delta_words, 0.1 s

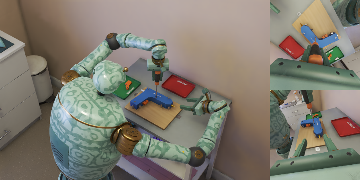R 263 1395 1313, -74 41 54, 59 1 80, 56. L 114 1317 1426, 0 100 0, -100 0 -3, 29. Base. Camera 1514, 0 70 71, 100 0 0

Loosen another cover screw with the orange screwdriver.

R right 0 L left 1 down 5 away 1 ccw 30 close 29 B500500500
